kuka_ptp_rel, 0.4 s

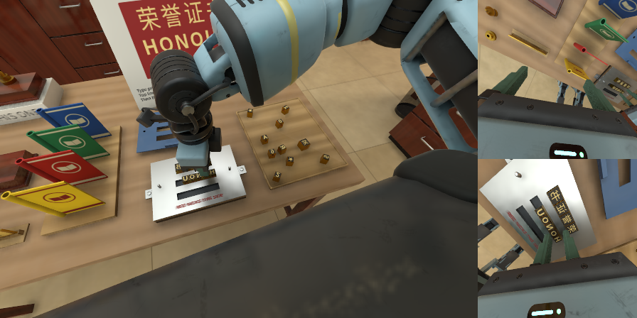R joints 137 17 -107 110 -80 73 20, 424 -22 62, 1 0 -100, 94 -34 1, 23. L joints 152 65 -97 109 -71 105 -123, 450 350 233, 0 0 -100, 20 -98 0, 110. Torso joints 341. Base. Head -20 58. Camera 200 -23 427, 49 -18 -85, -35 -94 0

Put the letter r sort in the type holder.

R: PTP_REL {A1 4.23, A2 16.95, A3 -5.55, A4 9.17, A5 -1.31, A6 -0.48, A7 22.08}
L: PTP_REL {A1 0.16, A2 0.00, A3 0.10, A4 -0.13, A5 0.08, A6 0.17, A7 -0.08}
SET_torso({t1 -1.5})
